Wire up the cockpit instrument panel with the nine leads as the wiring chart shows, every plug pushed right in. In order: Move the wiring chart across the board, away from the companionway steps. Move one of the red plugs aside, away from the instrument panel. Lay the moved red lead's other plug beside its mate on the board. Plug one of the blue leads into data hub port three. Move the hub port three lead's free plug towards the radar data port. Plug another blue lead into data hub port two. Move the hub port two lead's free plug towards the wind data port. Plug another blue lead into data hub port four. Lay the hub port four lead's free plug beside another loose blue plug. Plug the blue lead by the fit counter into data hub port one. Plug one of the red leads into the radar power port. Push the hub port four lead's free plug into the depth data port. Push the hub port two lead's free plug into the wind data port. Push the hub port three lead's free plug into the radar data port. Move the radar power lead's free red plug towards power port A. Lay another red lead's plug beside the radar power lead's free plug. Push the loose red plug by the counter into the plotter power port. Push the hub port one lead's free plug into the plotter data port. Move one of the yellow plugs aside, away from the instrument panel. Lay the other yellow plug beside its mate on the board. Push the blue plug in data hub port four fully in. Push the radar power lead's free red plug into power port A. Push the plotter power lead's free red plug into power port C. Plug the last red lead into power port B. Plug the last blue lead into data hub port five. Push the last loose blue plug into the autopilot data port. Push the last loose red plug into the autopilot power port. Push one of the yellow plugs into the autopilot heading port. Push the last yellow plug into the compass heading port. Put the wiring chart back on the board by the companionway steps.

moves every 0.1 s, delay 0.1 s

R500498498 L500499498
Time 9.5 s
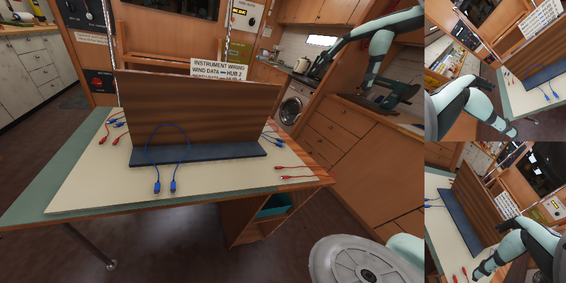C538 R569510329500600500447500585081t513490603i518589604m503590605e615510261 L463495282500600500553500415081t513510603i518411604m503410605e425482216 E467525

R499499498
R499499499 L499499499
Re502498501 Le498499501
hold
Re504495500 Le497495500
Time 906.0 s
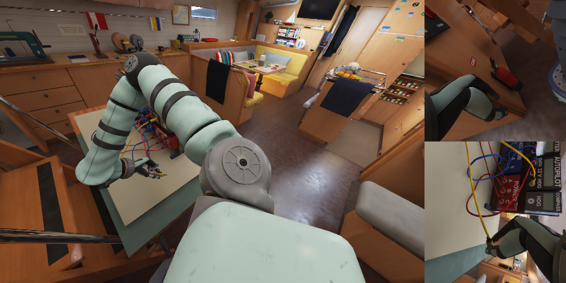C542 R457617332566575498503499600002t511529605i513549607m505538553e465528340 L452719155500600500588500453013t513479605i513443605m505463562e505613128 E428540

R486469518500478499500e519487509
R484472521501476499500
R483474523501476500500
R485479525500478500500t504517494
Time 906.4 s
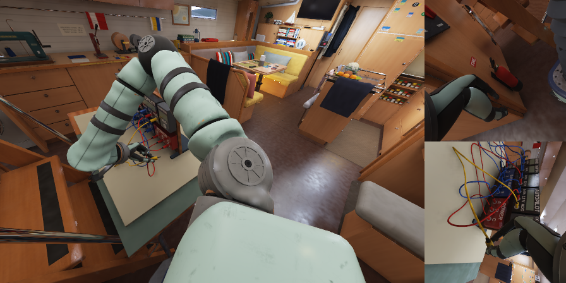C542 R451604340564574519471500596002t510529605i514548607m505538553e474521344 L452719155500600500588500453013t513479605i513443605m505463562e505613128 E428540

R487485527500481500500
R490492529500483501500
R492497531500485501500
R494500532500488501500
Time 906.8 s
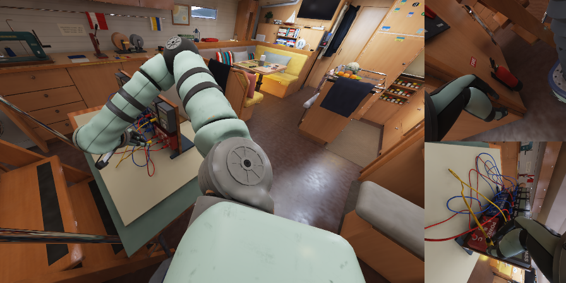C542 R445597351557575535447501585001t510529605i514549607m505538553e486522351 L452719155500600500588500453013t513479605i513443605m505463562e505613128 E428540

R495502531500489501500
R499502528500491501500
R503501523500493501500
R506500517t505516495
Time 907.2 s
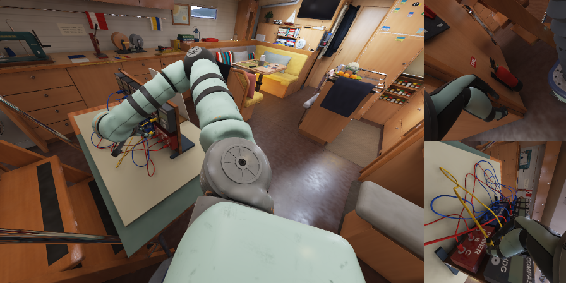C542 R442598366548575545431501573001t510530605i514549607m505538553e496527356 L452719155500600500588500453013t513479605i513443605m505463562e505613128 E428540

R508499512500498501500t505512496i501488496
R507499508t504509497i500491497
R505499504m500500501
Rt503511497m500499502
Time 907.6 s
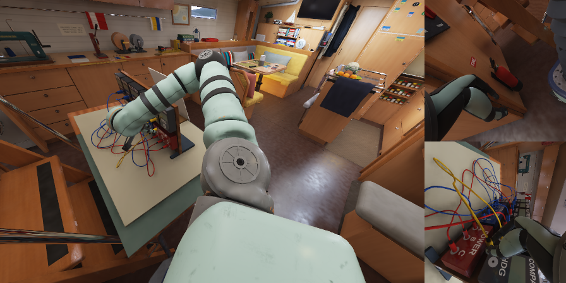C542 R444598372546576547429500570002t511529605i514549607m505538553e503528358 L452719155500600500588500453013t513479605i513443605m505463562e504613128 E428540

Rt502511497
hold
R501498500
hold
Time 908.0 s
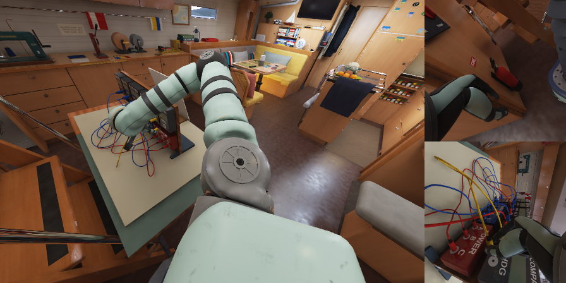C542 R445598373546576547428500570002t513529605i513550607m505537555e503528358 L452719155500600500588500453013t513478605i513443605m505463562e504613128 E428540

hold
hold
R502498500499499501500
R503498502498497503500t500510497
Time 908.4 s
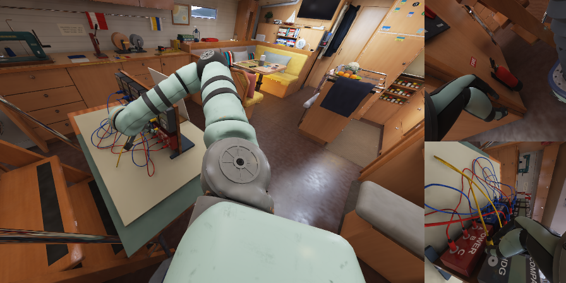C542 R445598373545576547428500570002t513529605i513550607m505537555e503528358 L452719155500600500588500453013t513479605i513443605m505463562e504613128 E428540

R505497503496494505500
R508496504494493506500
R507497504495494505500
R505498503497496503500
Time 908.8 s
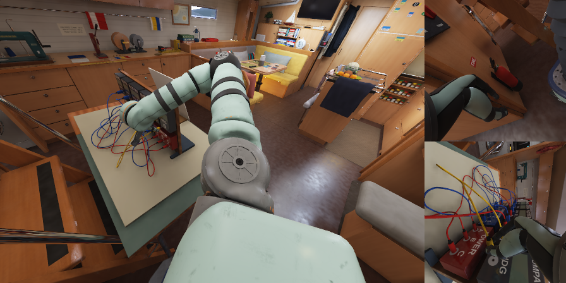C542 R447598375536582545423499563002t512529605i513550607m505537555e512529359 L452719155500600500588500453013t513479605i513443605m505463562e504613128 E428540

R502498501498498502500
hold
hold
hold
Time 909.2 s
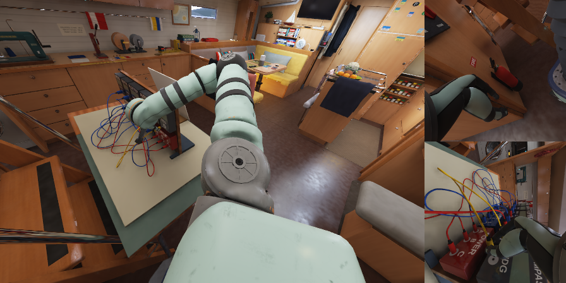C542 R447598375533584544421499561002t512529605i513550607m505537555e517529359 L452719155500600500588500453013t513479605i513443605m505463562e504613128 E428540

hold
R502499501499501500500t500512497i502488497
R503499502499502501500i502488496m500501499
R503499502499502501500t501512496i502487496
R503498503499502501500
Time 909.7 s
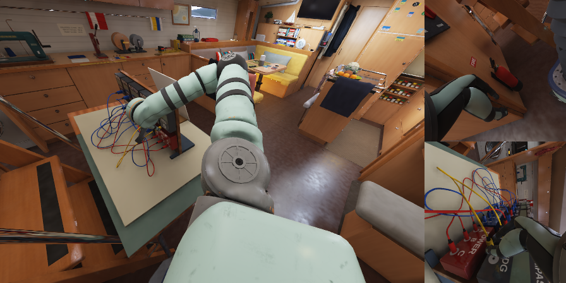C542 R448598376533584542422499563001t511529605i513550607m505537555e517529359 L452719155500600500588500453013t513479605i513443605m505463562e504613128 E428540

R504498503
R504498503
R504499503t501514496i502487496m500500499
R504499503t501515495i503485495
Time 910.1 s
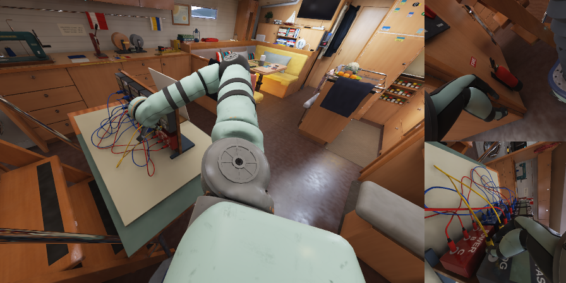C542 R449598377533585541423499564002t512529605i513549607m505538554e519529359 L452719155500600500588500453013t513479605i513443605m505463562e505613128 E428540

Rt501517494i503483494
Rt501518494i503481493m500500499
Rt501520493i503479492
Rt501521492i503477491
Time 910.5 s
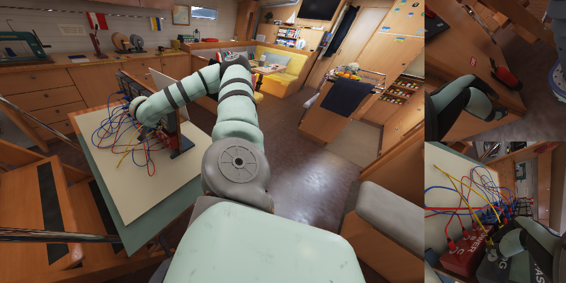C542 R449598378533585541423499564001t512530605i515550607m505538553e520529359 L452719156500600500588500453013t513479605i513443605m505463562e505613128 E428540

hold
hold
R503500502
R502500500
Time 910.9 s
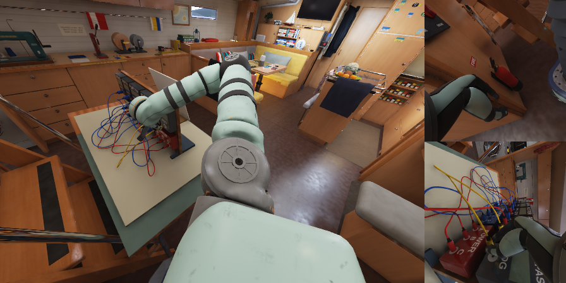C542 R449598377533585541423499564001t512530605i513549607m505538553e520529359 L452719156500600500588500453013t513479605i513443605m505463562e505613128 E428540

R500499498
R498499497
R497499496t502518493i504480492
R497498496t502513496i503485495
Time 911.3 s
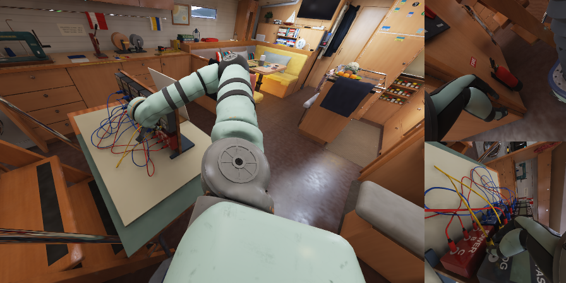C542 R448598376533585541423499564001t510530605i513549607m505538553e518529358 L452719155500600500588500453013t513479605i513443605m505463562e504613128 E428540

R498498497t502511497i502487496
Rt503512496
Ri502488496
hold
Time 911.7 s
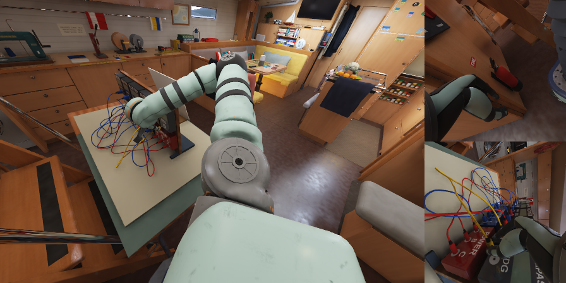C542 R447598375533585541423499564002t510529605i513549607m505538553e517529359 L452719155500600500588500453013t513479605i513443605m505463562e504613128 E428540

hold
hold
hold
hold
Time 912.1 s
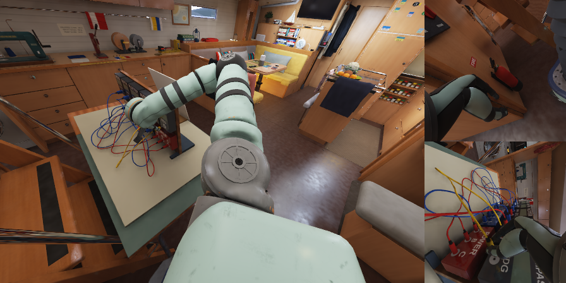C542 R447598375533585541423499564001t510530605i514550607m505538553e517529359 L452719155500600500588500453013t513479605i513443605m505463562e504613128 E428540

hold
R501498500500502500500
R501498500500505500500
R501498500500508500500
R501498501500509500500
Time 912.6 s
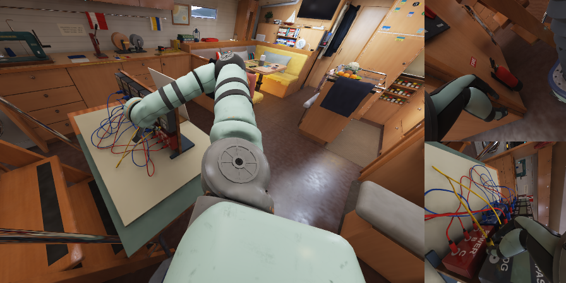C542 R447598376535585539427499568001t510530605i514550607m505538553e516529359 L452719155500600500588500453013t513479605i513443605m505463562e504613128 E428540

R502498501500508500500
R503498502500506500500t504512496
R504498503
R504499503
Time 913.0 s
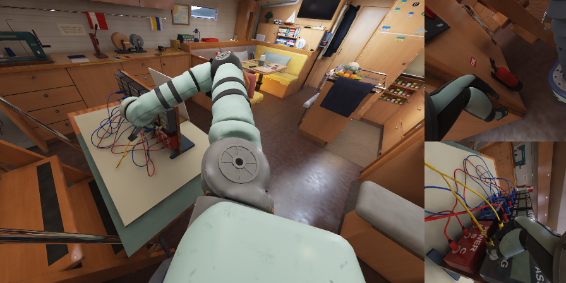C542 R448598376539585535434499575001t510530605i514550607m505538553e513529359 L452719155500600500588500453013t513479605i513443605m505463562e505613128 E428540

R504499502
R503498502
Rt503513496i501487496
Rt502515495i501485495
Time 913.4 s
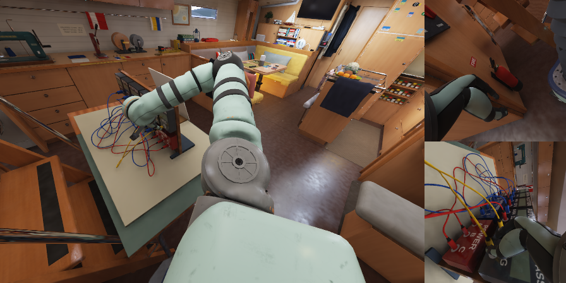C542 R449598378539585535434499575002t512530605i514550607m505538553e515529359 L452719155500600500588500453013t513479605i513443605m505463562e505613128 E428540

Rt503517494i502483494
Rt503518494i503481493
Rt503520493i504479492
Rt503521492i503477491
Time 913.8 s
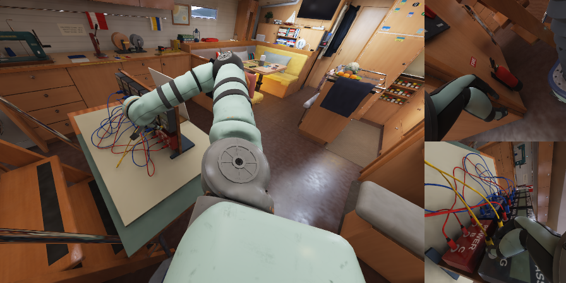C542 R449598378539585535434499575001t513530605i516550607m505538553e515529359 L452719155500600500588500453013t513479605i513443605m505463562e505613128 E428540

Rt502519493i502479492
Rt503521492i504478491
hold
R503499500t505531484i507468483m500500501
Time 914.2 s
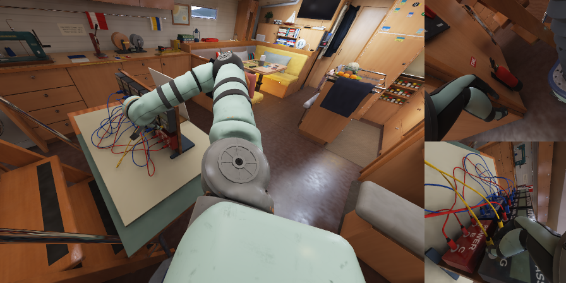C542 R449598378539585535434499575001t512530605i513549607m505538553e515529359 L452719155500600500588500453013t513478605i513443605m505463562e505613128 E428540

R503499499t507539476i508461474
R503499500t507540475
R503498501i509460473
R504498502t508539476m500500499
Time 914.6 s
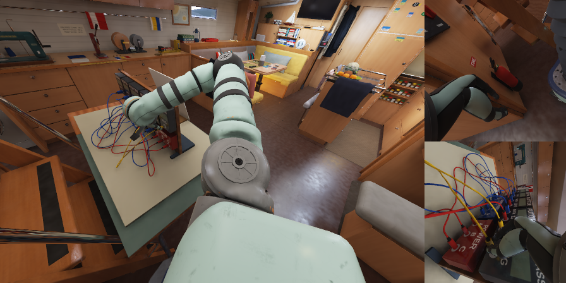C542 R450598378539585535434499575000t511531605i514549607m505538553e515529359 L452719155500600500588500453013t513479605i513443605m505463562e505613128 E428540

R506499503
R507499505
R506499505
R506499504
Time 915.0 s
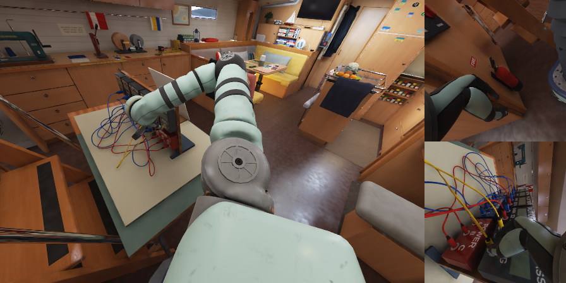C542 R451598379539585535434499575000t511531605i514549607m505538553e517529359 L452719156500600500588500453013t513479605i513443605m505463562e505613128 E428540

hold
hold
R505500504
hold
hold
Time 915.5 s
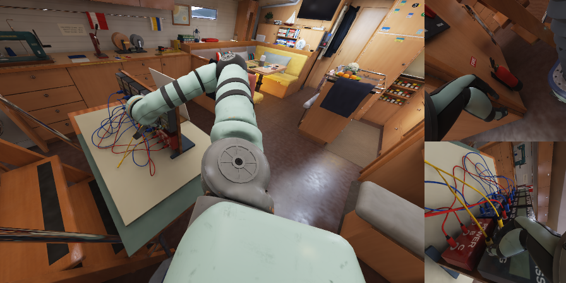C542 R451598379539585535434499575000t511531605i514549607m505538553e518529359 L452719156500600500588500453013t513479605i513443605m505463562e505613128 E428540

R506500505
R508500506
R509500507
R509501507
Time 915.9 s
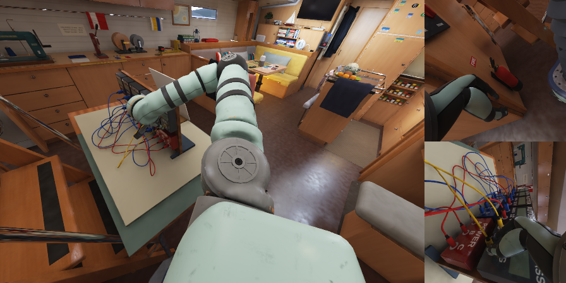C542 R452598379539585535434499575000t512531605i514549607m505538553e518529359 L452720156500600500589500453013t513479605i513443605m505463562e505613129 E428540

hold
R507501505
hold
hold
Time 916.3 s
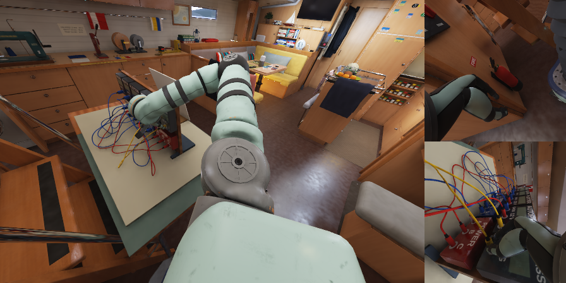C542 R453598380538585535434499575000t512531605i514549607m505538553e519529359 L452720156500600500589500453013t513479605i513443605m505463562e506612129 E428540

R505500503
R503500501
R503500501
R503500501
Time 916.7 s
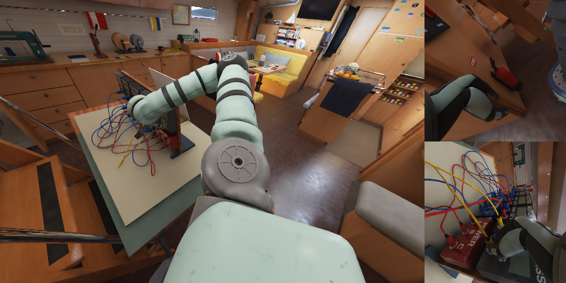C542 R452598379539585535434499575000t511531605i514549607m505538553e518529359 L452719155500600500589500453013t513479605i513443605m505463562e505612128 E428540

hold
hold
R502499500t504522491i504477490
R501498499t501500500i500499500
R499495498t500499500i500501500
